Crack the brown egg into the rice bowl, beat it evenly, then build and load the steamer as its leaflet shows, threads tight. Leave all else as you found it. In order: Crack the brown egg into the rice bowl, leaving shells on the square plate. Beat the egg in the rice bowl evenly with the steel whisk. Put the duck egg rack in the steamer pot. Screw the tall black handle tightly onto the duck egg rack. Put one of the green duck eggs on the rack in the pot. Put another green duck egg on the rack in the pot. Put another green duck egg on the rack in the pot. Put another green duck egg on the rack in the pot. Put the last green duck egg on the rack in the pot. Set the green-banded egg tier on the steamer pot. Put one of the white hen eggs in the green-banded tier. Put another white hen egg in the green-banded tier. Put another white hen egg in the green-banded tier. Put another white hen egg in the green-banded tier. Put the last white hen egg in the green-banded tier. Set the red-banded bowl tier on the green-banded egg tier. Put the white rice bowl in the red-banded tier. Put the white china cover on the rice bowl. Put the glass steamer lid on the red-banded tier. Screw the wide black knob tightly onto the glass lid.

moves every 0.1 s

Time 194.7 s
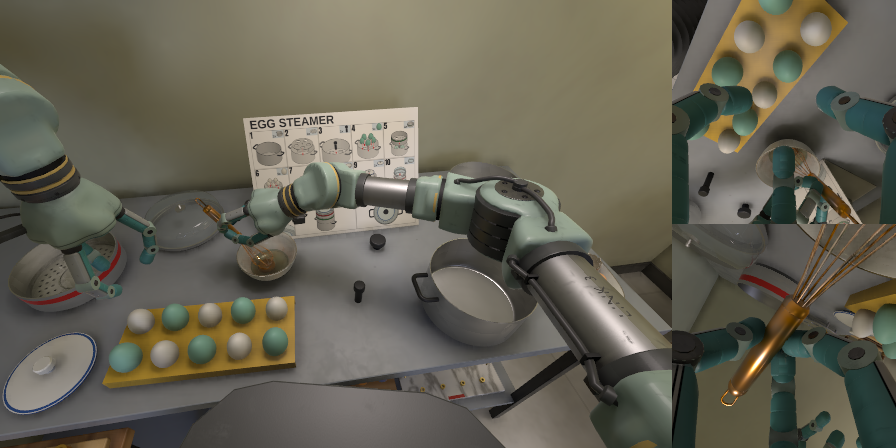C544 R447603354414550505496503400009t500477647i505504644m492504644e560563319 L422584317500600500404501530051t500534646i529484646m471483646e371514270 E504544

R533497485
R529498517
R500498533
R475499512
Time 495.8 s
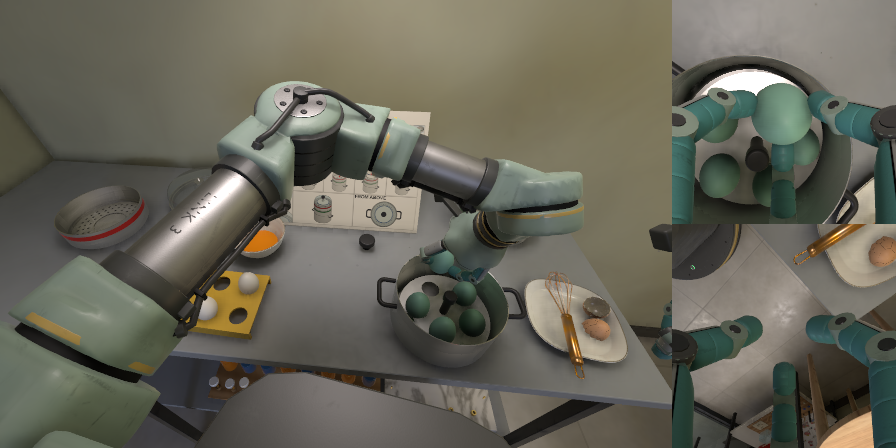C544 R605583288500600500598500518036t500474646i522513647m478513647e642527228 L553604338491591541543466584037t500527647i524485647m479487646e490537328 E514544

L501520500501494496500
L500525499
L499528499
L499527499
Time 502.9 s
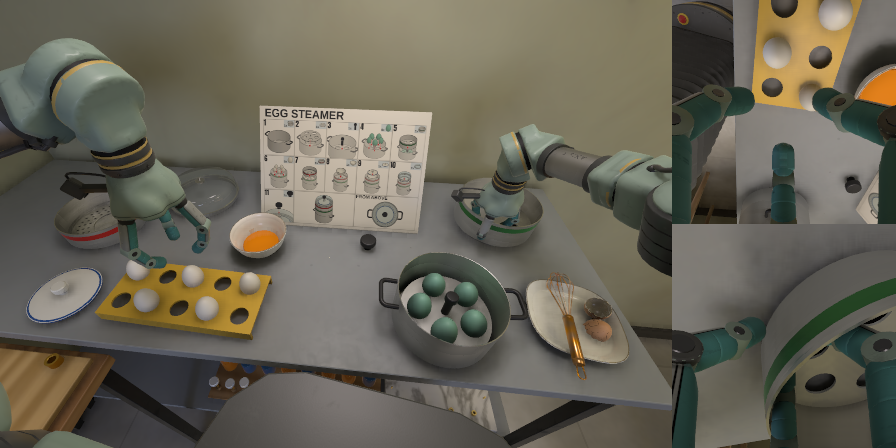C544 R594625378511598514560482578030t500477647i520512647m480511647e596549302 L439584329500600500448500586047t500531647i528484647m473484647e376541300 E514544

Ri496497500m504497500
Rt500506500i496497500m505497500
Rt500506500i496497500m505497500
Rt500505500i495498500m505497500
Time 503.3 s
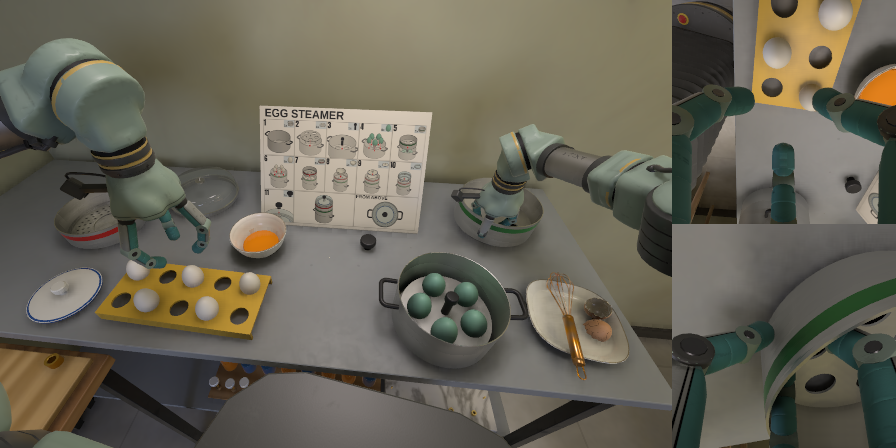C544 R594625378511598514560482578017t500484647i515508647m486508647e596549302 L439584329500600500448500586047t500531647i528484647m473484647e376541300 E514544

Rt500505500i495498500m505497500
Rt500506500i495498500m505497500
Rt500505500i495497500m505497500
Ri495497500m505497500
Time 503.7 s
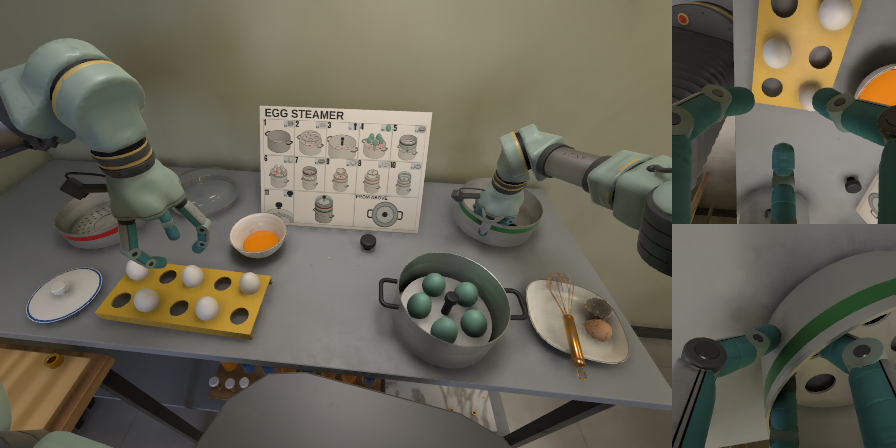C544 R594625378511598514560483578006t500489648i510506647m491506648e596549302 L439584329500600500448500586047t500531647i528484647m473484647e376541300 E514544

Rt500500499i495497500m506496499
Ri497498500
Rt500513494i488492492m513491491
Rt500524486i476485480m524485480
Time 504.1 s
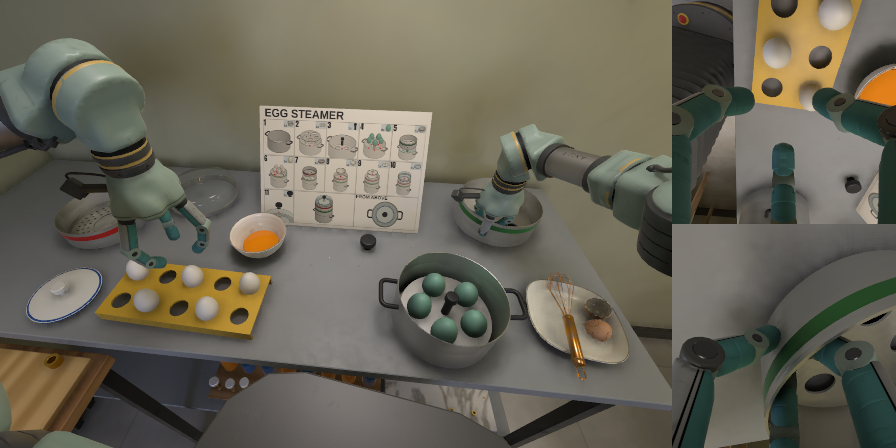C544 R594625378511598514560483578001t500490647i506504647m494504647e596549302 L439584329500600500448500586047t500531647i528484647m473484647e376541300 E514544

Rt500530480i469481470m531481470
Rt500528481i470482472
Rm529481472
Rt500527482
hold
Ri471481472
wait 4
R501498499
hold
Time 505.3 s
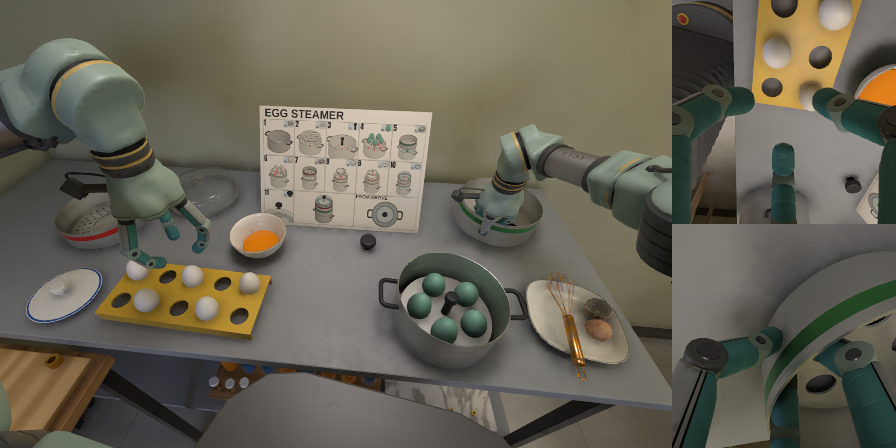C544 R594625378511599513560483578000t500492646i505504646m495504646e596549302 L439584329500600500448500586047t500531647i528484647m473484647e376541300 E514544

hold
Ri472480472m528480472
hold
L501498498
R500491497
R500479497
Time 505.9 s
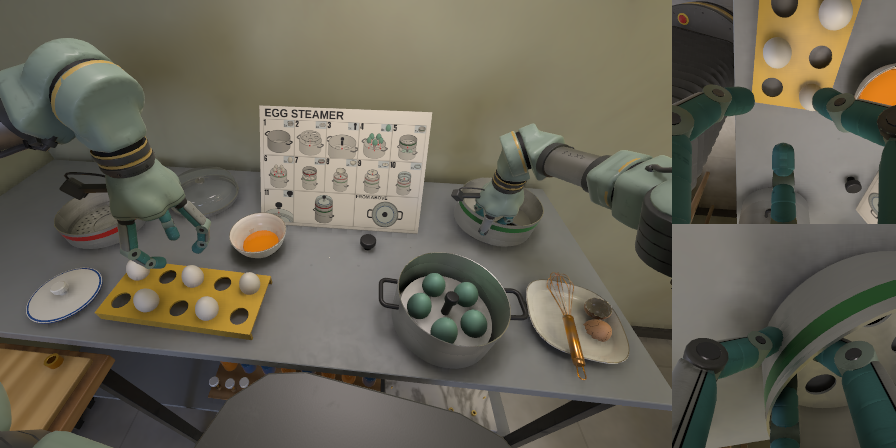C544 R594624378511599513560483578000t500491646i505504646m495504646e596549302 L439584329500600500448500586047t500531647i528484647m473484647e376541300 E514544

R494468490500501500500
R485463479501503500500
R474464467501504499500
R468466460501505499500
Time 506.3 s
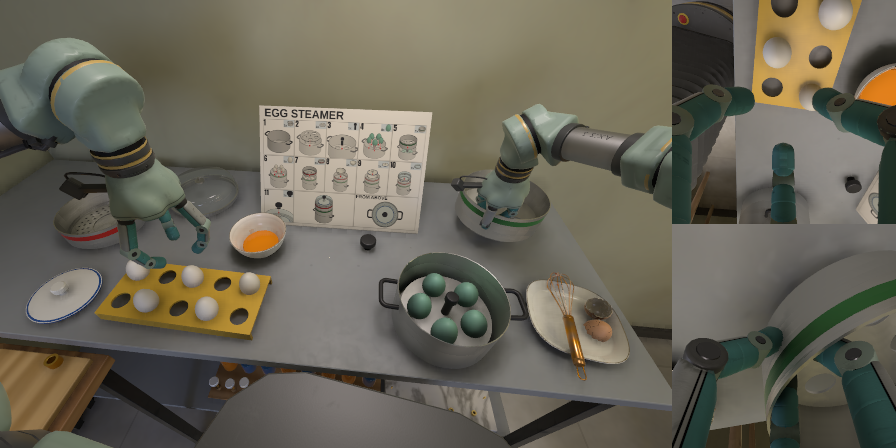C544 R588613371511598513563483576000t500491646i505504646m495504646e601539298 L439584329500600500448500586047t500531647i528484647m473484647e376541299 E514544

R465468458500506500500t501527482
R464469457500507500500t501527482
R464470457500507500500t501527482i472480472
R464471457500506500500t501527482
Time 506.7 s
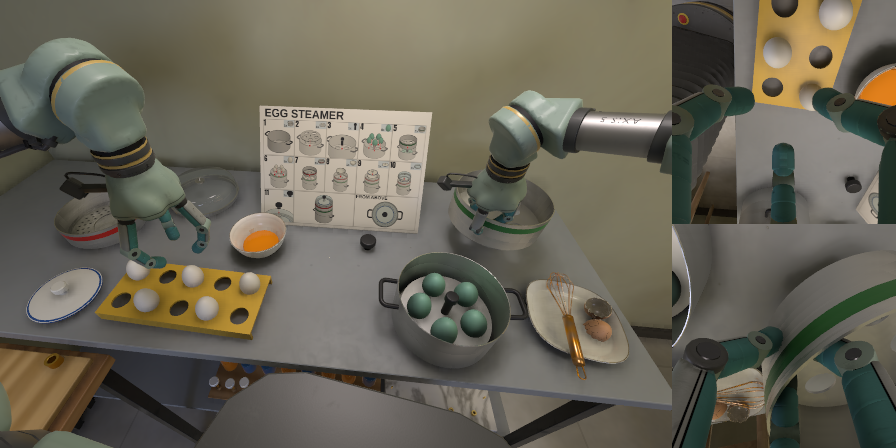C544 R576602357512598513568482571000t500491646i506504646m495504646e606528293 L439584329500600500448500586047t500531647i528484647m473484647e376541300 E514544

R463474456500506500500t501527482
R462478455500507500500t501527482
R461484454500507500500t501527482i473479473
R460490453500507500500t501527482m528480473
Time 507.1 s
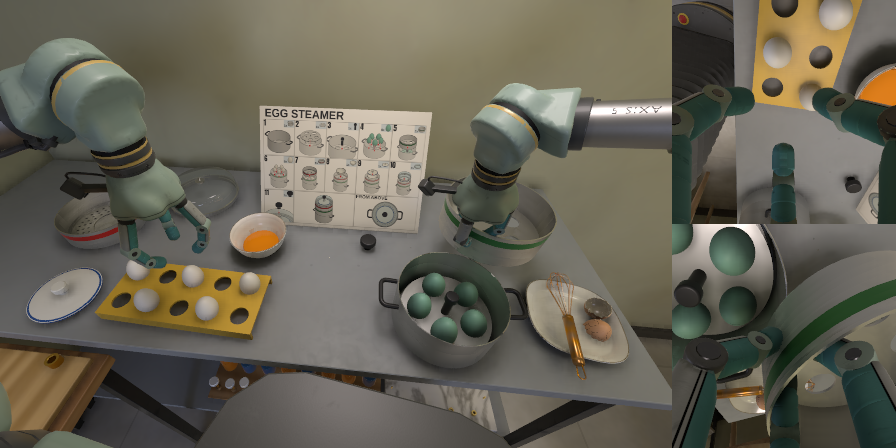C544 R562596342513599511574483565000t500491646i506504646m495504646e606520290 L439584329500600500448500586047t500531647i528484647m473484647e376541300 E514544

R460494452500507500500t501527482i473479472
R460496452500507500500t501527482
R460496452500507499500t501527482m527480473
R460497452500507500500t501527482
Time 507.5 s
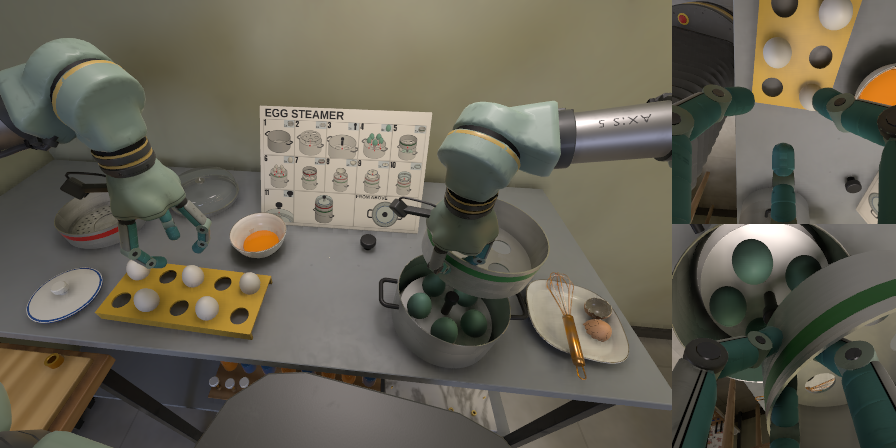C544 R548595325514598510579483559000t500491646i506504646m495504646e603517291 L439584329500600500448500586047t500531647i528484647m473484647e376541300 E514544

R462497454500507499500t501527482
R466498459500506500500
R475498469500504500500
R487498482500503500500
